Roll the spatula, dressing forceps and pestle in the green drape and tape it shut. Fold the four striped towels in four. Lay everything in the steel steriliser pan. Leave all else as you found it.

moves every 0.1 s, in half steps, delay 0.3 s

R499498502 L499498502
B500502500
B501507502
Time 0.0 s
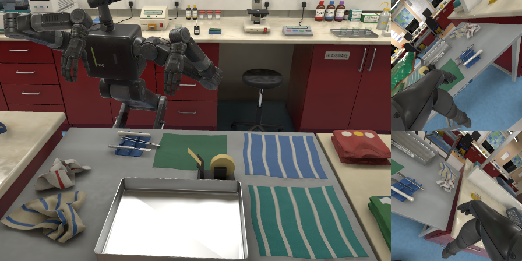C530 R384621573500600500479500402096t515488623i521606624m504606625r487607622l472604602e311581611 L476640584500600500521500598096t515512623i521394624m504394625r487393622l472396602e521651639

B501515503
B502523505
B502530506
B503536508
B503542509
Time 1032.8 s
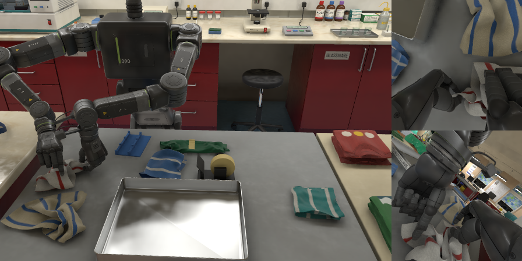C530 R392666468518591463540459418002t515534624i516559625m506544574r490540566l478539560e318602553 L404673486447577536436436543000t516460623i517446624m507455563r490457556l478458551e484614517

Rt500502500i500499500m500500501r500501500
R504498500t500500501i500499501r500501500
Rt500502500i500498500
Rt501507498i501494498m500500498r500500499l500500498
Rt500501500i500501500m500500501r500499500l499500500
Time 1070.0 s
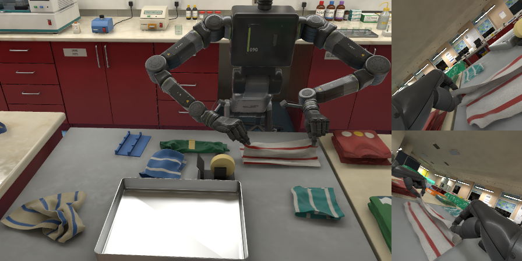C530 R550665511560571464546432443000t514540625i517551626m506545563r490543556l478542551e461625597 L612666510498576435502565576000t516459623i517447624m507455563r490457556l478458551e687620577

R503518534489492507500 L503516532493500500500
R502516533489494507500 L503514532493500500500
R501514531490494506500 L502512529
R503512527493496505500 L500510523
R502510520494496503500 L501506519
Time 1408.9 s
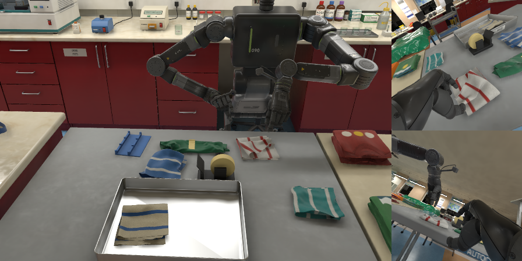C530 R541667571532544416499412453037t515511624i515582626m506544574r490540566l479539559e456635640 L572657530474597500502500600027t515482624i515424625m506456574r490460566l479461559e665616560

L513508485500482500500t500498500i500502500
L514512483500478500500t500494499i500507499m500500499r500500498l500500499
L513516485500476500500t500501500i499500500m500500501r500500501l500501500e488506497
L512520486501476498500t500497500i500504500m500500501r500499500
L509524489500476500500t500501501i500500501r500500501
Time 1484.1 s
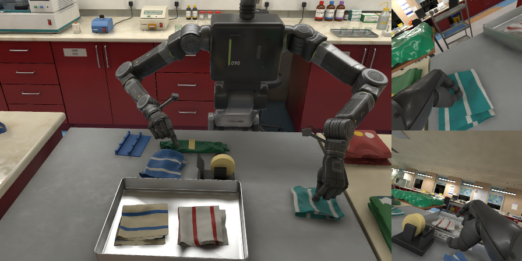C530 R486647484551560439498430429037t515511624i515582625m506544574r490540566l479539559e428633600 L596674445474597501502500600000t511454623i521452625m506456564r490457557l478458552e659616530

L493502517500510500500t505490497
L490502522500514500500t505491497
L486500529500518500500
L486500533500522500500
L485498535500522500500
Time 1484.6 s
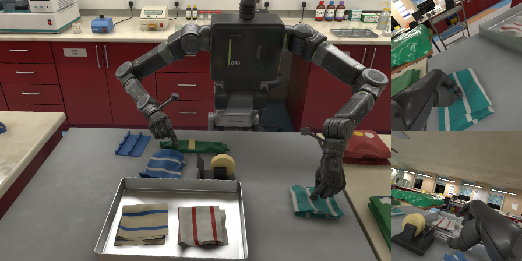C530 R486647484551560439498430429037t515511624i515582625m506544574r490540566l479539559e428633600 L595674448475597502509501600000t511452623i522454624m506455563r490457556l478458551e660616531

L486498533500522500500
L486498533502522501500
L484498532502522501500
L484496532500522500500
L484496532500522500500
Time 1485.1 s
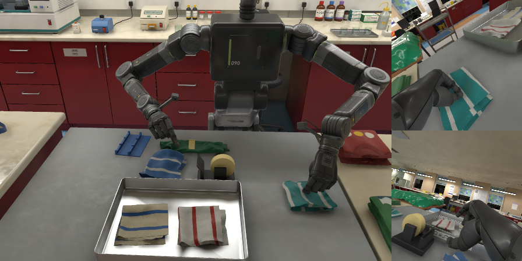C530 R486647484551560439498430429037t515511624i515582625m506544574r490540566l479539559e428633600 L591674455476597506525501597000t511451623i522454624m506455563r490457556l478458551e663616533

L487496531500522500500
L488498530500522500500
L486498529500522500500
L485500530502522501500
L485500530502522501500
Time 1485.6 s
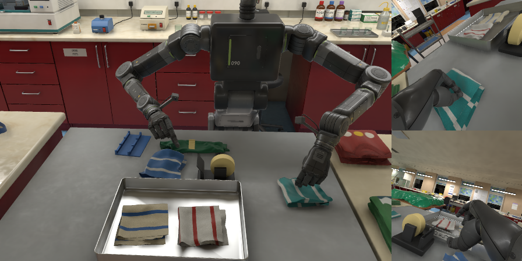C530 R486647484551560439498430429037t515511624i515582625m506544574r490540566l479539559e428633600 L587674463477597510543500590000t511451623i522454624m506455563r490457556l478458551e664615534

L485502530500522500500
L486502529500522500500
L485504530500522500500
L487504531500522500500
L487500531502522501500
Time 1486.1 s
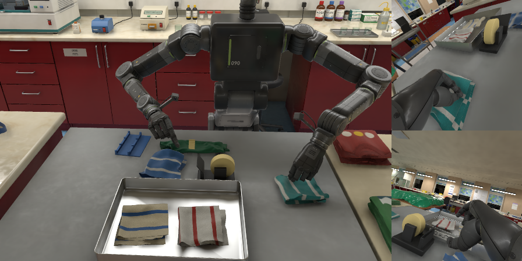C530 R486647484551560439498430429037t515511624i515582625m506544574r490540566l479539559e428633600 L583674470480597514559500581000t511451623i522454624m506455563r490457556l478458551e665615535

L487498531502522501500
L486498533502522501500
L485498535500524500500
L485496535500522500500
L484496537500522500500
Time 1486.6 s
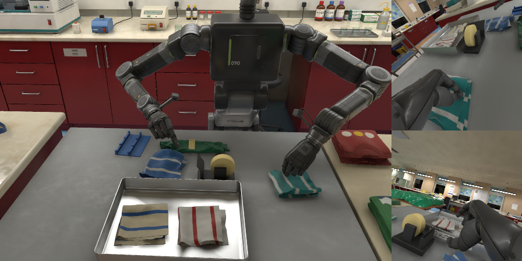C530 R486647484551560439498430429037t515511624i515582625m506544574r490540566l479539559e428633600 L580674478482597518573500568000t511451623i521455624m506455563r490457556l478458551e665616535

L485496538500522500500
L483494541500520500500
L481494545500520500500
L480496546501520498500
L481498549503520499500
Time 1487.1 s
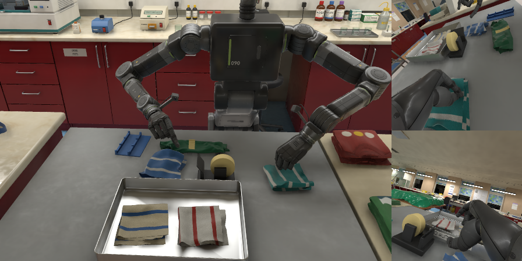C530 R486647484551560439498430429037t515511624i515582625m506544574r490540566l479539559e428633600 L576674487487597521585500553000t511451623i521455624m506455563r490457556l478458551e665616535

L479498553502520501500
L481500554500520500500
L480500555500520500500
L482496555500520500500t505495498i497505498
L482494555502520501500t505496498i497504498
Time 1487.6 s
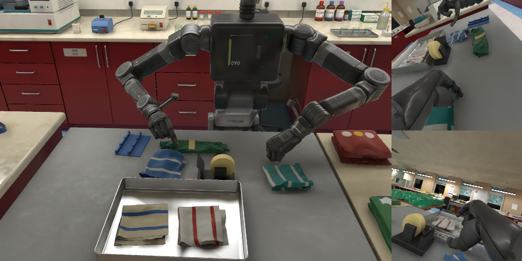C530 R486647484551560439498430429037t515511624i515582625m506544574r490540566l479539559e428633600 L571673499491597523592500538000t511451623i521455624m506455563r490457556l478458551e664617535

L486492552502518501500t504502500i497499500m500500501r499500500
L488494553500516500500i500499501m500501503r500501503l500501502
L491496552500514500500m500501504l500502503
L492496553500512500500r500501503
L492496553500510500500t505504502i500494502m500500504r500501503l501501503
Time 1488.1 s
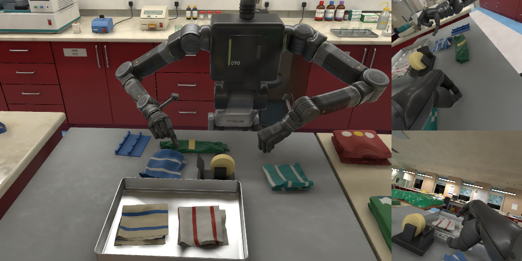C530 R486647484551560439498430429037t515511624i515582625m506544574r490540566l479539559e428633600 L567672512495597525597500523000t508453622i518454624m506455564r490457556l478458551e664618535

L494494554502508501500t505504501m500500505r500501504l501501504
L495494553502506501500m500500505r500501504
L495494553500506500500t504503501i500497501m500500504r500501503l500500503
L496494551500506500500t504500500i501499500m500500501l500500501
L496494546500506500500m500500499r500500499l500500499
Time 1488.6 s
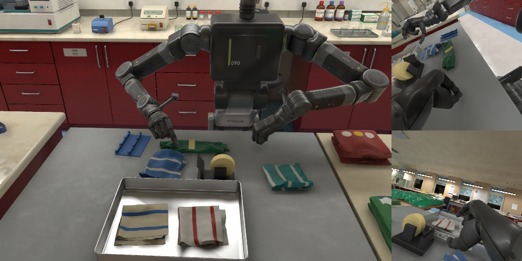C530 R486647484551560439498430429037t515511624i515582625m506544574r490540566l479539559e428633600 L565671525497597525599500514000t508455622i519452625m506456571r490459562l479461557e664619536

L499496538m500500497r500499498
L500498528500504500500m500500497r500499498l500499498
L501500519m500500497r500499498l500499498
L501500510i501498501
hold
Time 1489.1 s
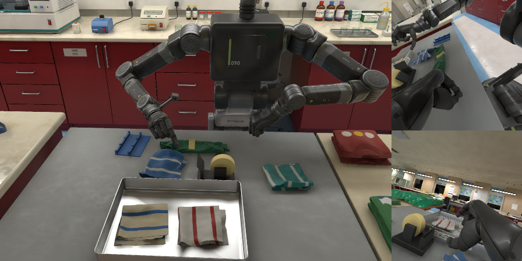C530 R486647484551560439498430429037t515511624i515582625m506544574r490540566l479539559e428633600 L563670537498597525600500509000t509454621i520453624m506456570r490459563l479461557e665621538

Lr500500499
Lt503501500
hold
L503496495500498500500
L503492488500494500500i501498501
L506484478502488501500t502502501i501497502r500500501
L508478470502484501500t502506501i500494502m500500503r500500502l500500502
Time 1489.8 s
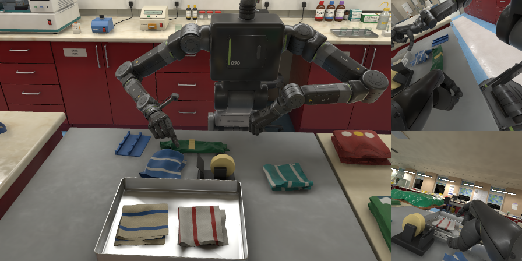C530 R486647484551560439498430429037t515511624i515582625m506544574r490540566l479539559e428633600 L563671539498597525600500509000t509454621i521453624m506456568r490459561l478460555e665621538

L510474462502478501500t502512502i500489503m500500505r500502503l501502503
L510470455500472500500t502507501i499491502m500500505r500502503
L511474453500470500500t501507501i498491501r500501503l500501502
L511482453500470500500t501504501i497493500
L512490456500470500500t502503501i498493500
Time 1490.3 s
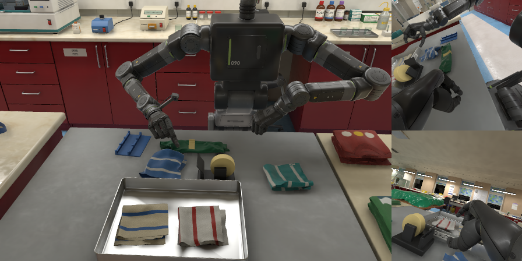C530 R486647484551560439498430429037t515511624i515582625m506544574r490540566l479539559e428633600 L565666532495597526598500522000t511462622i521446627m506456572r490460563l479461558e667619539

L512492456500470500500t502501501i499494500r500499501
L512494459500470500500i498495500
L512496459500468500500t501499500i498495499
L511496460500468500500
L510496462500470500500i500499498
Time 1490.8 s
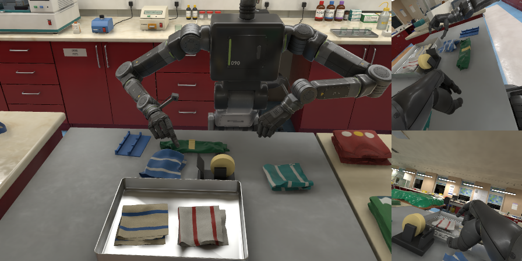C530 R486647484551560439498430429037t515511624i515582625m506544574r490540566l479539559e428633600 L567663521488596524589500546002t513467624i518443627m506456574r490460566l478462559e670616541

L510496462500470500500t501499501i499501499
L512496463498470499500
L512496463498470499500
L511496465500470500500
L511498465500470500500
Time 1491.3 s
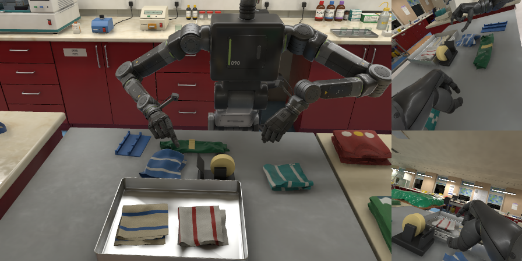C530 R486647484551560439498430429037t515511624i515582625m506544574r490540566l479539559e428633600 L569662511482596520574499568003t514466624i516441625m506456574r490460566l478462559e671617542

L511498465500468500500
L511498465500468500500e496502495
L511498465500470500500
L509498464498470499500
L508500466498470499500
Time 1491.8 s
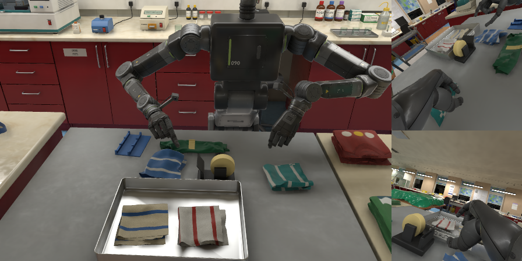C530 R486647484551560439498430429037t515511624i515582625m506544574r490540566l479539559e428633600 L572661502478596515554499584002t515466625i516441625m506456574r490460566l478462559e671618543

L508500466498470499500
L511502465500470500500
L511506465500470500500
L510508467500470500500
L509510468500468500500
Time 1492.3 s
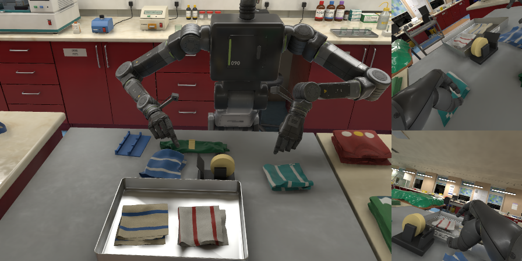C530 R486647484551560439498430429037t515511624i515582625m506544574r490540566l479539559e428633600 L574661493475597508530500595002t515466625i516441625m506456574r490460566l478462559e668620541

L510512467500468500500
L508516466498470499500
L508518466498470499500
L508520470500474500500
L507524472500480500500e484510491
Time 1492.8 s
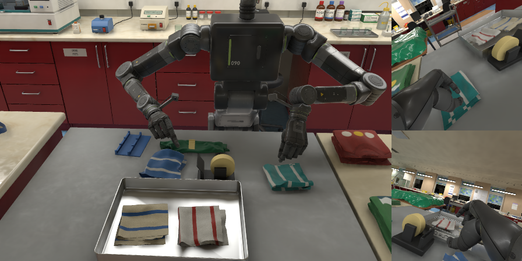C530 R486647484551560439498430429037t515511624i515582625m506544574r490540566l479539559e428633600 L576664484474597502504499600002t515466625i516441625m506456574r490460566l478462559e664624539

L505526480500486500500
L504526486500492500500
L503518490
hold
hold
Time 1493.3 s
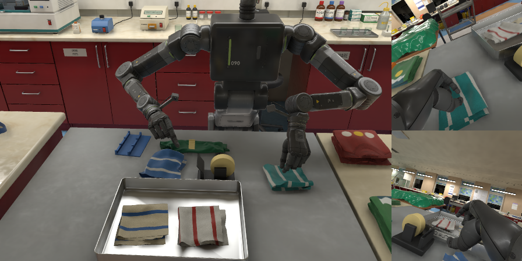C530 R486647484551560439498430429037t515511624i515582625m506544574r490540566l479539559e428633600 L578670478474597497486499599002t515466625i516441625m506456574r490460566l478462559e660627536

hold
L500500500
L502504497498498499500
L501508494
L501508491
L500504493
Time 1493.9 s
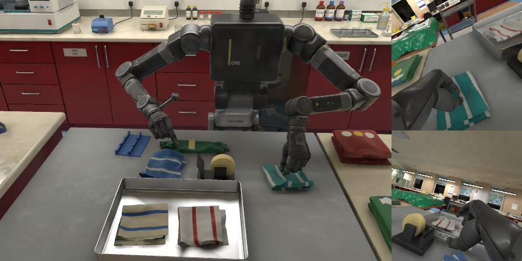C530 R486647484551560439498430429037t515511624i515582625m506544574r490540566l479539559e428633600 L578672476474597497485500599002t515466625i516441625m506456574r490460566l478462559e659628537

L503500495
L503500499
hold
L502502501
L500502500
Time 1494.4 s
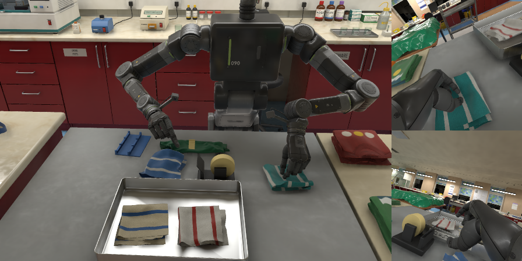C530 R486647484551560439498430429037t515511624i515582625m506544574r490540566l479539559e428633600 L578673475475597496485500599002t515466625i516441625m506456574r490460566l478462559e658629536

hold
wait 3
Lt500502500i500497500
L500500500
L501502498t500503500
Lt500504500i499497500
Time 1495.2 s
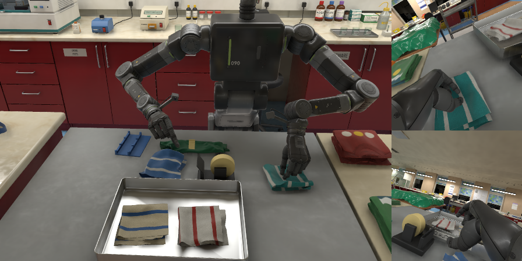C530 R486647484551560439498430429037t515511624i515582625m506544574r490540566l479539559e428633600 L578674475475597496485500599002t515466625i516441625m506456574r490460566l478462559e658629536

L502502501
L502502501
Lt501503500
L502502501t500503500
Lt500503500
L500504500t500503500i500498500
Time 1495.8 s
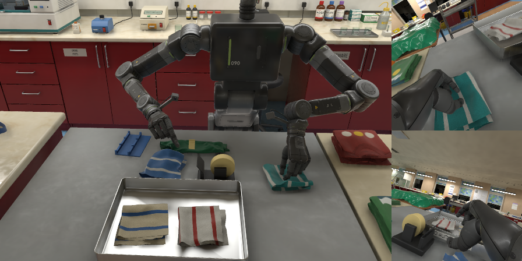C530 R486647484551560439498430429037t515511624i515582625m506544574r490540566l479539559e428633600 L578674475475597496485500599007t515469624i515438625m506456574r490460566l478462559e658629536

hold
Lt500504501
L502502501i499497501
Lt500499500i500502500r500500499
Lt500493498i501507498m500500497r500500497l501499498
Lt500492499i501508498l501499497
Lt500496499i500504499m500500497r500500497
L501500503i500500501m500500497r500500497l500500498
L500502504499504502500t500501501m500500497l500500498
L499502509499510502500t500502501i500498501r499499498l500499499
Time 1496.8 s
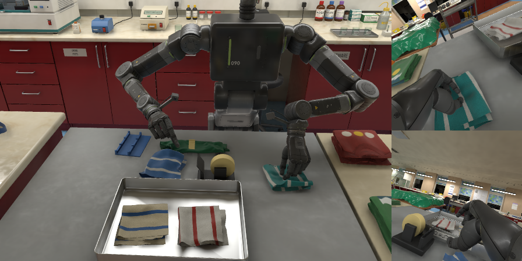C530 R486647484551560439498430429037t515511624i515582625m506544574r490540566l479539559e428633600 L578675475475597496485500599000t516464623i516443624m506456571r491460564l479461557e658630537

L497500512500516500500t499502501r499499500
L497502517500520500500m500500501l500500501
L497502521500524500500m500500502r500500502l500501502
L496502523500528500500
L495502525500528500500m500500502r500500502l501500502
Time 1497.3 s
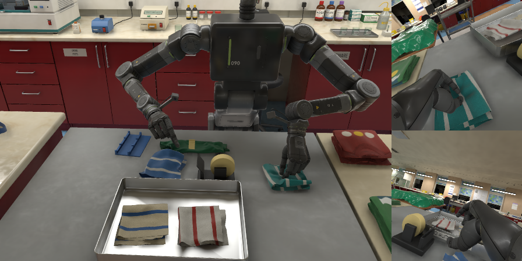C530 R486647484551560439498430429037t515511624i515582625m506544574r490540566l479539559e428633600 L577674476474597497490500600000t516464623i516441625m506456568r490459561l479460555e659629538

L495500525500528500500
L495500525502528501500m500500502
L496500523502528501500t499503501r500501501
L496500523500528500500
L495500525500530500500
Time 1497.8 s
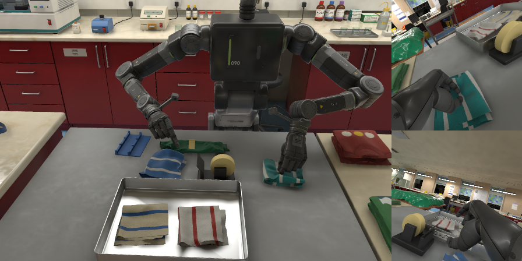C530 R486647484551560439498430429037t515511624i515582625m506544574r490540566l479539559e428633600 L576674482474597502512501599001t516464623i516441625m506456571r490459564l479460557e664627540

L493498524500530500500l500500501
L494498522500528500500
L492500521500528500500
L493498519500528500500
L493498519500528500500m500500501
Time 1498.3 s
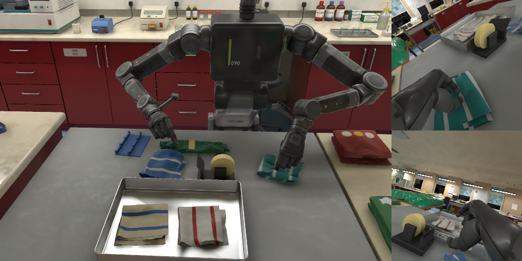C530 R486647484551560439498430429037t515511624i515582625m506544574r490540566l479539559e428633600 L575674488476597509536500593002t515465624i516441625m507456572r490460565l479460558e667623541

L494498522502528501500
L494498522502528501500
L494498522500528500500
L491498523500528500500
L490498525500526500500
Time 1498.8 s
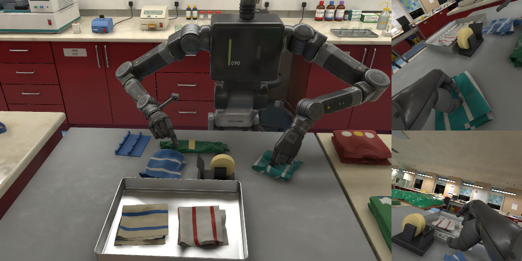C530 R486647484551560439498430429037t515511624i515582625m506544574r490540566l479539559e428633600 L573674494479597515559500581003t515466624i516441625m507456573r490460565l479460559e668620541

L492496526499526502500
L491496527499528502500
L491498527500528500500
L490498529502528501500
L491500532502528501500
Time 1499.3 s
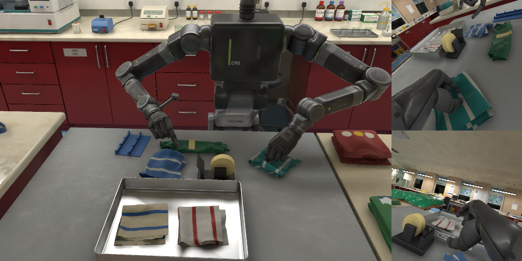C530 R486647484551560439498430429037t515511624i515582625m506544574r490540566l479539559e428633600 L571674499483597519574500567003t515467624i516441625m507456573r490460565l479460559e668619540

L490502533500528500500
L489502535500528500500
L490500538500528500500
L490500541500528500500
L489498542500526500500
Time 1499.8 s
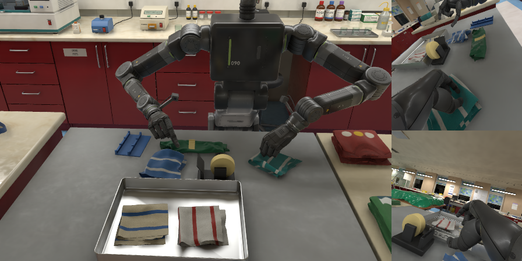C530 R486647484551560439498430429037t515511624i515582625m506544574r490540566l479539559e428633600 L569674507487597522588501547003t515467624i516441625m507456573r490460565l479460559e667618538

L490496545500526500500
L490494550502524501500
L490492557502522501500
L491494560501518498500
L493496556500514500500
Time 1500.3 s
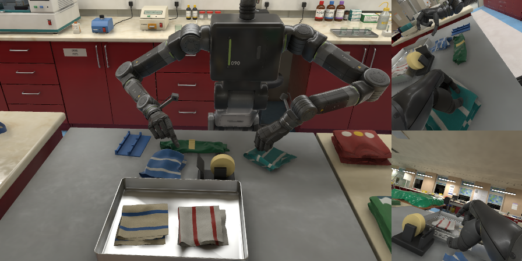C530 R486647484551560439498430429037t515511624i515582625m506544574r490540566l479539559e428633600 L566674517493597524597501526003t515467624i516441625m507456573r490460565l479460559e665619537

L495496545500512500500
L496496535500508500500
L498496520500506500500t500503500i499496500m500500501r500500501l500501501
L499496509i499495500
L502500497500498500500t500503500
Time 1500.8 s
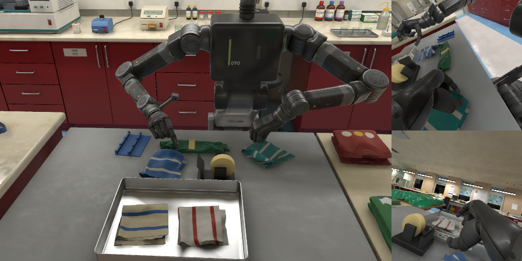C530 R486647484551560439498430429037t515511624i515582625m506544574r490540566l479539559e428633600 L564673530497597525599500511003t515467624i516441625m507456573r490460565l479460559e665620537

hold
hold
L501498498
hold
L501494498
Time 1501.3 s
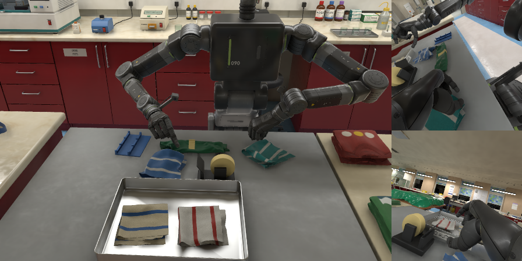C530 R486647484551560439498430429037t515511624i515582625m506544574r490540566l479539559e428633600 L564673532497597525600500510009t515470624i515436625m507456574r490460566l478461559e665620537

L500484500
L500474500500498500500t501502500i500498500
L500468500502494501500
L501466498500490500500t500503500i499497500
L502470497498482499500i500498500
L505474491498474499500t500502500i500498500
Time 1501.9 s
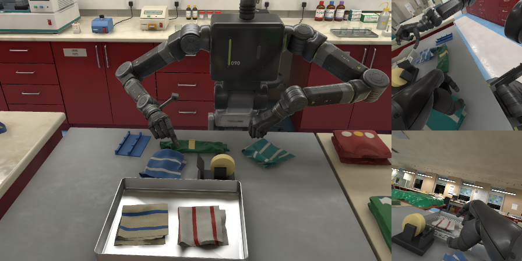C530 R486647484551560439498430429037t515511624i515582625m506544574r490540566l479539559e428633600 L563669532497597525599500511011t515471624i515435625m507456574r490460566l478461559e665619537

L506478485498470499500
L506482482497470498500t500502500i500498500
L505486480497472498500
L506490478496472500500t500502500i500498500
L508492479496470500500
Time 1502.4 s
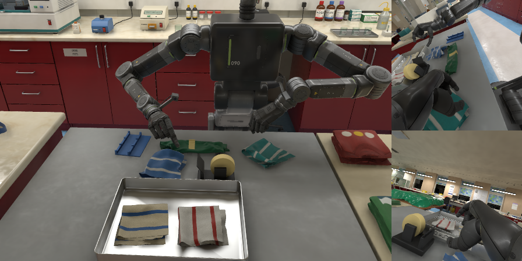C530 R486647484551560439498430429037t515511624i515582625m506544574r490540566l479539559e428633600 L564663530493597523596500529015t515474624i515433625m507456574r490460566l478461559e667617538

L507494483497470498500t500502500i499498500
L507494483497470498500
L506496482495472497500t500502500i500498500
L507496483495472497500
L507496483496472495500t500502500i500498500
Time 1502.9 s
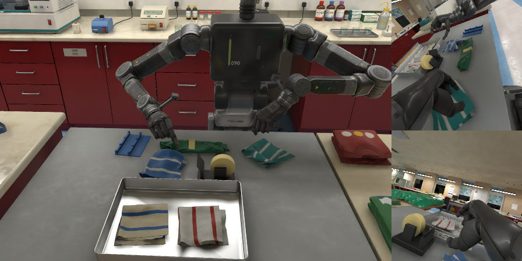C530 R486647484551560439498430429037t515511624i515582625m506544574r490540566l479539559e428633600 L565661525489598518585500552018t515476624i515430625m507456574r490460566l478461559e669617540

L507496483498470496500
L507498483498472496500t500502500e492504493
L506498485497476498500i500499500
L506498490497480498500
L505498491498486499500
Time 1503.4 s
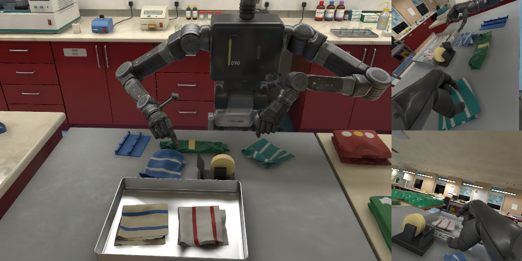C530 R486647484551560439498430429037t515511624i515582625m506544574r490540566l479539559e428633600 L567660520488599512570500572022t515479624i515427625m507456574r490460566l478461559e668619540

L503500495498490499500
L502500497
hold
hold
L505500496500502500500
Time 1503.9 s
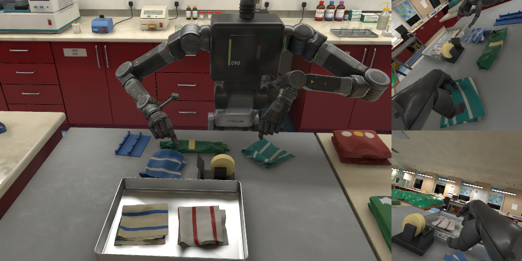C530 R486647484551560439498430429037t515511624i515582625m506544574r490540566l479539559e428633600 L567660518488599508559500581023t515480624i515427625m507456574r490460566l478461559e667620540

L508500491500504500500
L511502485501508498500
L512504484501510498500
L515510481500512500500
L516514479500512500500
L515518478500514500500t501496500i501504500m500500499
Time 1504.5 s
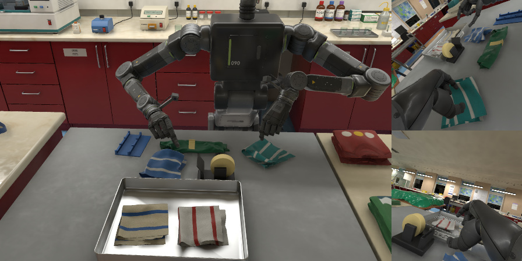C530 R486647484551560439498430429037t515511624i515582625m506544574r490540566l479539559e428633600 L568660517489599508561500579023t515480624i515427625m507456574r490460566l478461559e668619540

L512518479500514500500t500499500i500501500m499500500
L508522482500514500500t500497500i500503500
L507526483500512500500t500500501i499500500
L507528488500510500500t500501500
L505526491500506500500t500501500i500499500
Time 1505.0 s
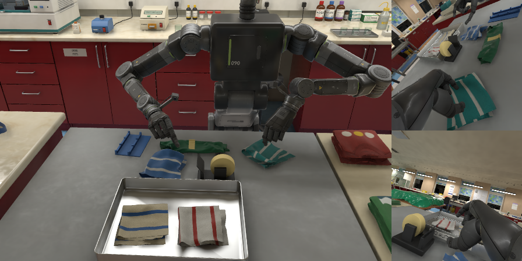C530 R486647484551560439498430429037t515511624i515582625m506544574r490540566l479539559e428633600 L572664512491599510570499572020t515478624i516429625m506456574r490460566l478461559e671617542

L503520495500504500500
L500514496502504501500
L499508495
L495504493
L489500491
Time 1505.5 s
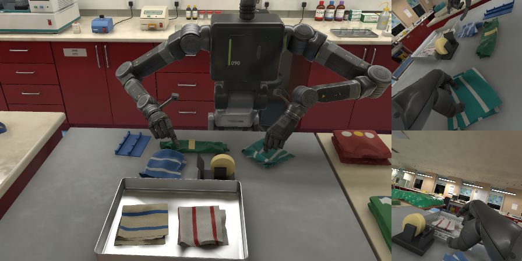C530 R486647484551560439498430429037t515511624i515582625m506544574r490540566l479539559e428633600 L573670509492599511575499566021t515478624i515428625m506456574r490460566l478461559e671618543

L486500488
L484500484
L482502483
L478502483
L479502481
